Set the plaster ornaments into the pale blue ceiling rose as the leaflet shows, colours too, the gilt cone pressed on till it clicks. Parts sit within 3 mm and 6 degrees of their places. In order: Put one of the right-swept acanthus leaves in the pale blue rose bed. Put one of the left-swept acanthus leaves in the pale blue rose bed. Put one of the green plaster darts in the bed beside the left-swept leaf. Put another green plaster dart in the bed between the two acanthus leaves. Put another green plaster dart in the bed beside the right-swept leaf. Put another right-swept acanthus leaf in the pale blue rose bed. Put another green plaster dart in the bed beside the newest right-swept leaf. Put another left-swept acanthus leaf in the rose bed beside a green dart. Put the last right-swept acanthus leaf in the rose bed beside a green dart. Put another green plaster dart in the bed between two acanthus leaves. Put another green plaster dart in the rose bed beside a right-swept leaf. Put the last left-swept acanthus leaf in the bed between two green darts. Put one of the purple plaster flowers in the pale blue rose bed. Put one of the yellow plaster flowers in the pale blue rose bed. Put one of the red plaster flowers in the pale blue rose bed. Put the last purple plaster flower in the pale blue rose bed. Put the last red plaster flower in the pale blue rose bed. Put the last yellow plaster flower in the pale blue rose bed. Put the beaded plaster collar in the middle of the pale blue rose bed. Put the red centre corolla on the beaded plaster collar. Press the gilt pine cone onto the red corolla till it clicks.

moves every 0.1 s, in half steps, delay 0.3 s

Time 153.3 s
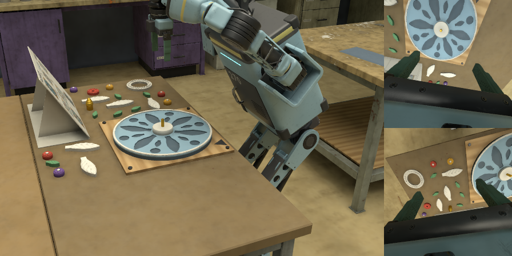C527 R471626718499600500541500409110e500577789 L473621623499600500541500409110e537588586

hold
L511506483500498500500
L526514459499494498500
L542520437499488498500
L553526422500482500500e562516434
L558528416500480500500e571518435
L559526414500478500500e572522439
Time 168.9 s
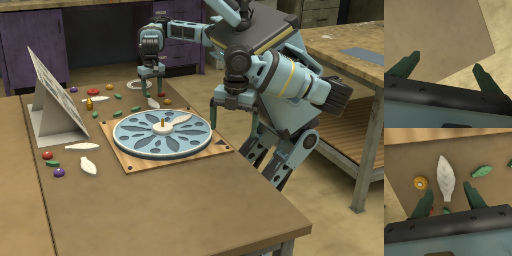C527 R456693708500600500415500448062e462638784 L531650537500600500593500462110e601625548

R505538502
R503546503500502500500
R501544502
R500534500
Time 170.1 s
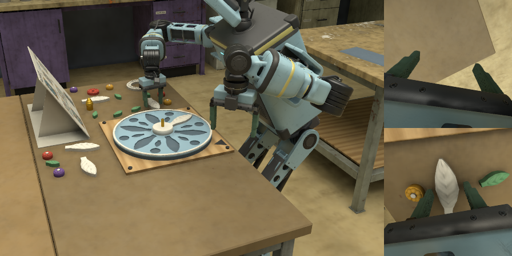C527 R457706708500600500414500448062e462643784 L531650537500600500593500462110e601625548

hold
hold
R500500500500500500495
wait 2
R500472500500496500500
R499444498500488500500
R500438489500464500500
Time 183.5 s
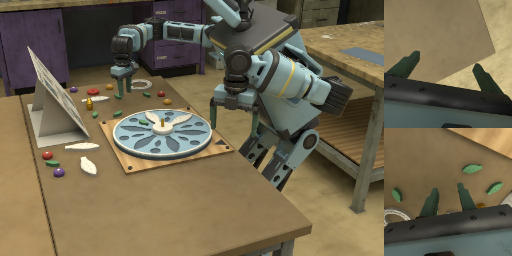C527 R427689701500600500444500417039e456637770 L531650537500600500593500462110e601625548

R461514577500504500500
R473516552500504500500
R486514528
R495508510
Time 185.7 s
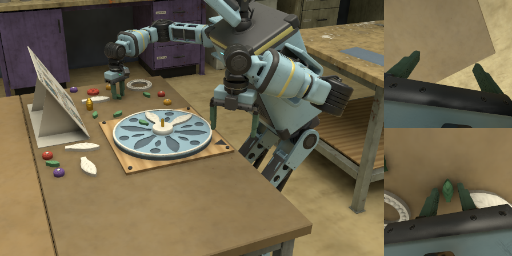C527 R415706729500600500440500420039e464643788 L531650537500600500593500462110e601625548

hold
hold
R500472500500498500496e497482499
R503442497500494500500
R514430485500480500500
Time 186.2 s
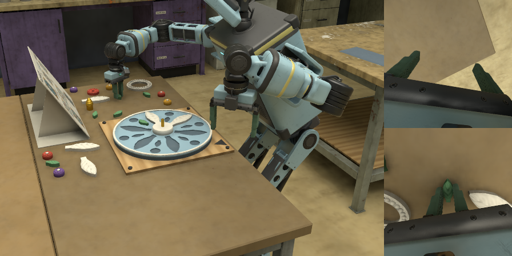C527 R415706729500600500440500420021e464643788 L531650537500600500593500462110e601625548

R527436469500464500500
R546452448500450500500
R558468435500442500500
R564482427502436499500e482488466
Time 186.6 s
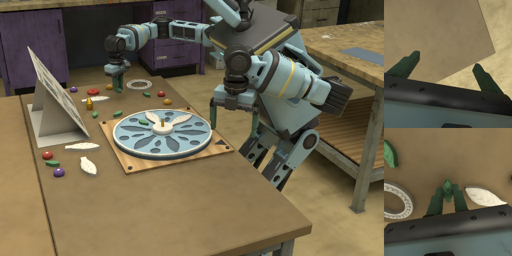C527 R417696728500600500446500416021e464639788 L531650537500600500593500462110e601625548

R564490427502430499500
R562498430499430498500
R561500432499430498500
R558500435499430498500
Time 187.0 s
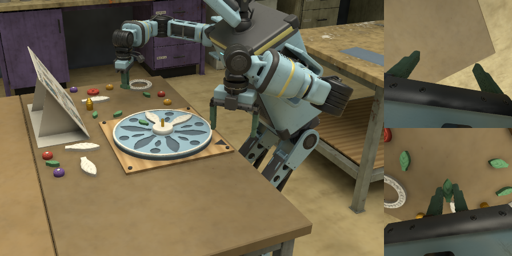C527 R428688714499600500487500401021e461636783 L531650538500600500593500462110e601625548

R559500433499428498500e482494447
R559500433500430500500
R557500433498430501500
R559502433499430498500
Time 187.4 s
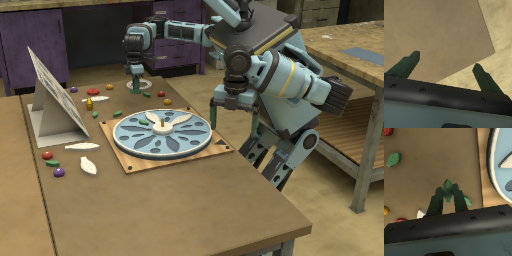C527 R442688699500600500540500408021e457637774 L531650538500600500593500462110e601625548

R561502432500430500500
R564502427500432500500e490498423
R564502427500436500500e494494422
R562506430500442500500e498500422
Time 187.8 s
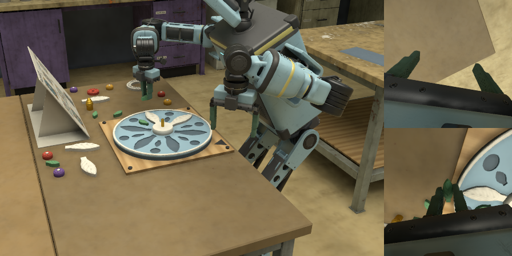C527 R455688684500600500582500443021e453636760 L531650538500600500593500462110e601625548

R556512436499452498500e503506425
R540518452499466498500
R526518470498478501500
R512512487
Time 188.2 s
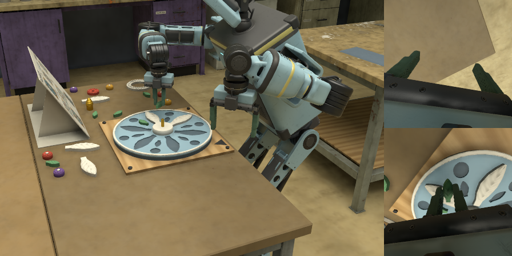C527 R470689666500600501600500493021e452636738 L531650537500600500593500462110e601625548

hold
hold
hold
R501510502
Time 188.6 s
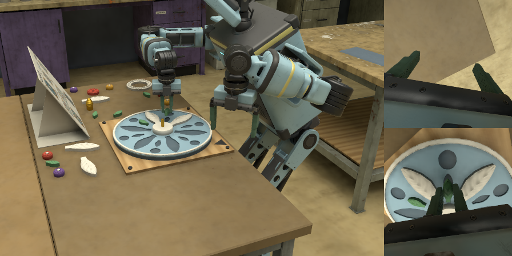C527 R475692660500600500600500507021e453638733 L531650537500600500593500462110e601625548

R501522502
R500526500500498500500
R500524500
R500520500
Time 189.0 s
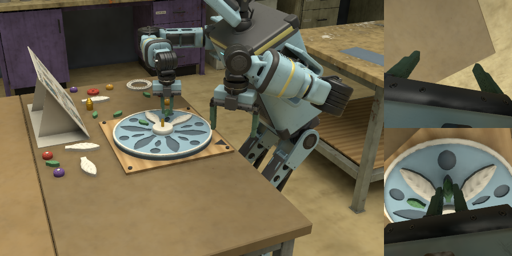C527 R475694660500600500600500507021e453639734 L531650537500600500593500462110e601625548

R500514500
R500510500
R500508500
hold
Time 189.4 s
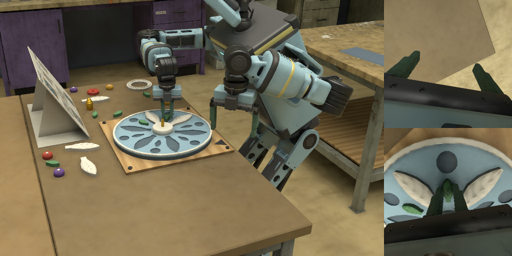C527 R475699660500600500600500508021e453642734 L531650537500600500593500462110e601625548

hold
R500502500500500500510
R500502500500500500508
hold
hold
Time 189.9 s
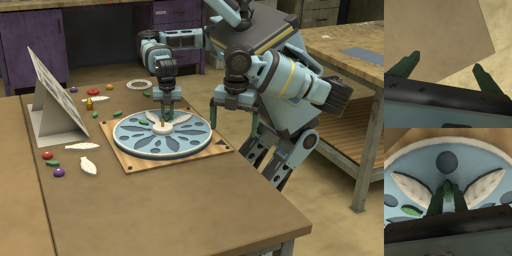C527 R475700660500600500600501508021e453642734 L531650537500600500593500462110e601625548

R498486501
R499464503
R492454520500498500510
R482460546502492499500e493474553
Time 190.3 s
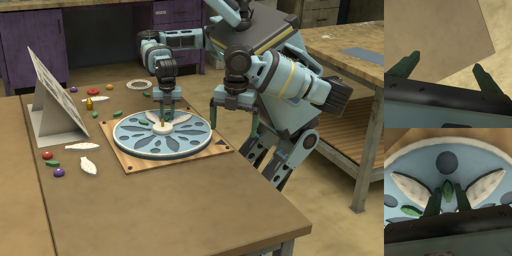C527 R475700660500600500600500508029e453642734 L531650537500600500593500462110e601625548

R472472571500488500500e495480578
R465484588500484500500e501492593
R463494593502482499500e506498602
R463498595501480497500e513500605
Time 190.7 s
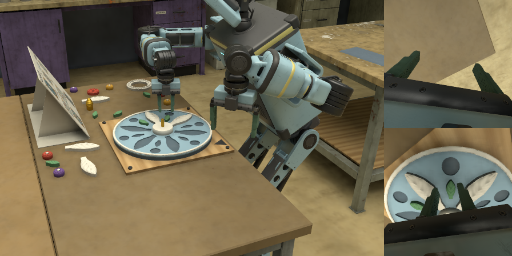C527 R473692665500600500599500511039e452638739 L531650537500600500593500462110e601625548

R463498595500478500500e522498605
R463500595500478500500
R463500595500478500500
R463500593502478499500
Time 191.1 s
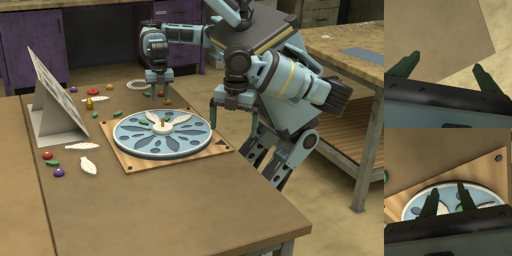C527 R466689685500600500597500524039e454637761 L531650537500600500593500462110e601625548

R463500595502478499500
R463502595500480500500
R465506593500482500500
R465508588500484500500
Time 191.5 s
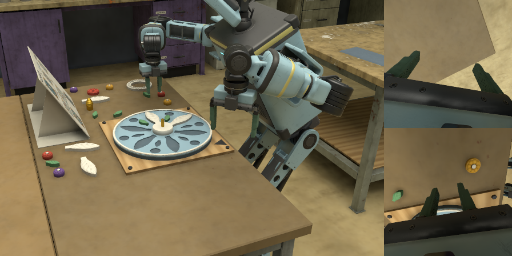C527 R457689709500600500591500542039e464638788 L531650537500600500593500462110e601625548

R472512571500486500500
R481518549
R488514527503496501500
R495506510
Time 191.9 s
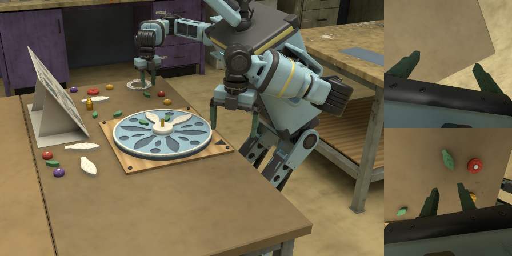C527 R450690727500600499585500553039e473639801 L531650538500600500593500462110e601625548

hold
R499500498500500500500
hold
R503512501
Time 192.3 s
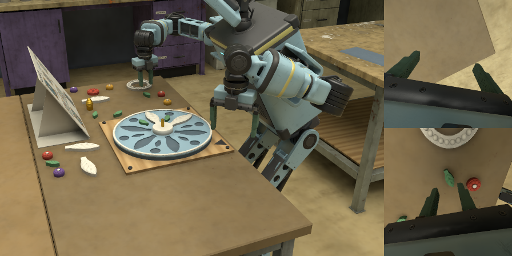C527 R447693735500600500583500556039e478640805 L531650537500600500593500462110e601625548

R505530502
R506542504500502500500
R503546503
R503540501e501502502
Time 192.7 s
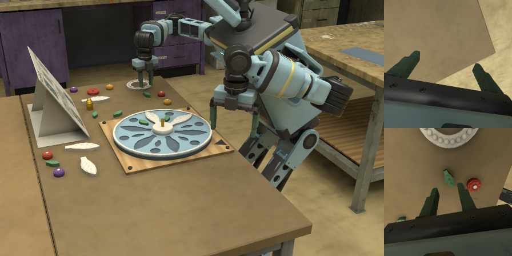C527 R448696735500600500583500556039e478640805 L531650537500600500593500462110e601625548

R500530500
R500518500
R500510500
R500504500
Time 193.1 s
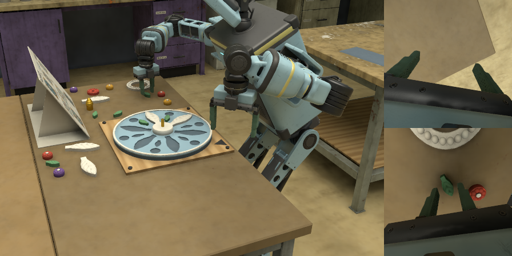C527 R448704735500600500583500556039e478642806 L531650537500600500593500462110e601625548

R500502500
R500500500500500500479
R500500500
hold
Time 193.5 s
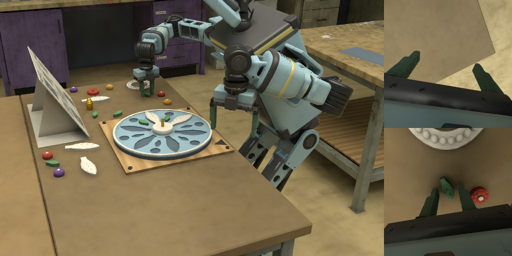C527 R448706735500600500583500556039e478642805 L531650537500600500593500462110e601625548

hold
hold
R500500500500500500495
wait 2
R500470500
R503440497500498500500
R514430478500490500500
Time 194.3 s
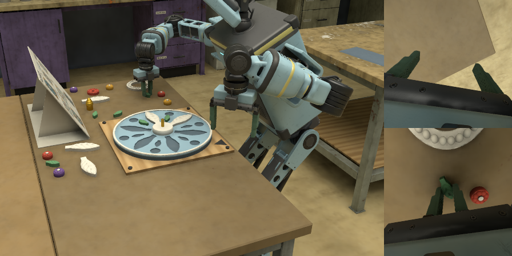C527 R448706735500600500583500556021e478642805 L531650537500600500593500462110e601625548

R525434455500480500500
R536450432500474500500
R543470417500472500500e449484437
R547484410502468499500
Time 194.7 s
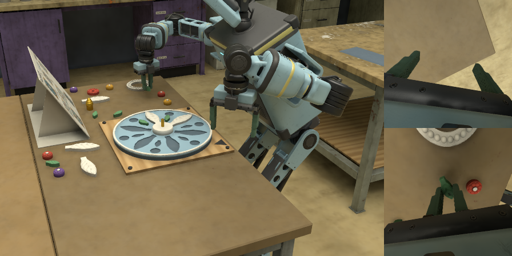C527 R449696733500600500581500558021e478640805 L531650538500600500593500462110e601625548

R551492408499464498500
R551500408499464498500
R550500406500462500500
R550500406500462500500e458496398
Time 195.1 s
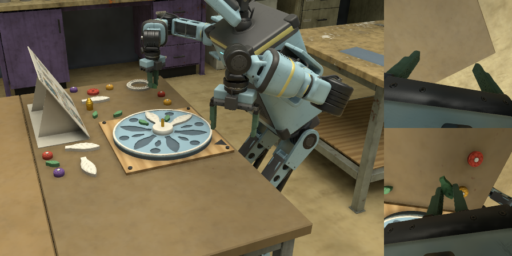C527 R458688716499600501566500575021e467637792 L531650538500600500593500462110e601625548

R550500406497460499500e468490397
R551500408497460499500
R551500408500462500500
R550502406500462500500
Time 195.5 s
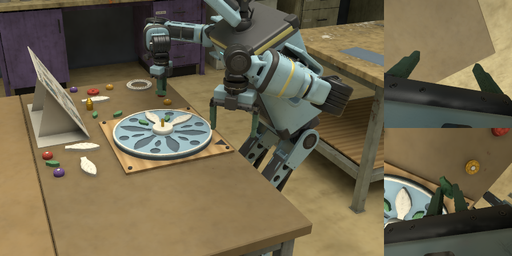C527 R471688693500600501539499592021e454636765 L531650537500600500593500462110e601625548

R550500406498464501500
R551500408498466501500e509498391
R549502409500468500500e516492395
R548506411499470498500
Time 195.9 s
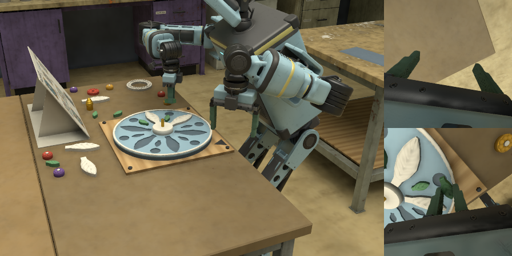C527 R480688675500600501513499599021e452636745 L531650537500600500593500462110e601625548

R543510417497476499500
R534518439498484501500
R521520463498490501500
R509514484
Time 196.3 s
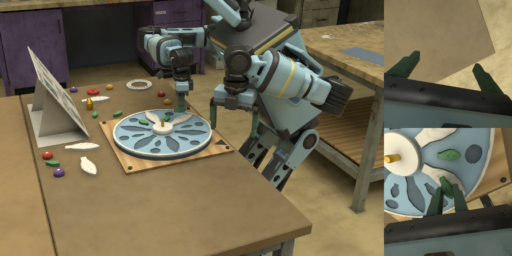C527 R491688654500600501488499599021e455636722 L531650537500600500593500462110e601625548

R501504496500498500500
hold
hold
R501510502500502500500
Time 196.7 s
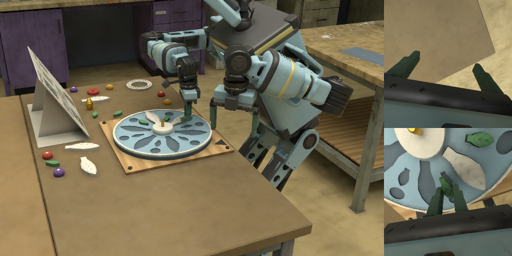C527 R496692645500600500479500598021e459638712 L531650537500600500593500462110e601625548

R501522502
R501526502
R500524500
R500520500
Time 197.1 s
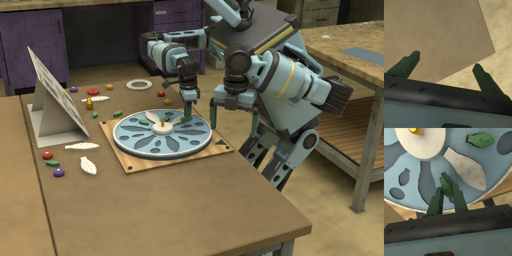C527 R496693645500600500479500598021e459639712 L531650537500600500593500462110e601625548

R500514500
R500510500
R500508500
hold
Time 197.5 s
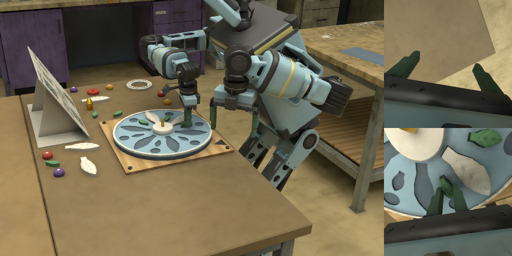C527 R496698645500600500480500598021e459642712 L531650537500600500593500462110e601625548

hold
hold
R500500500500500500510
R500500500500500500508
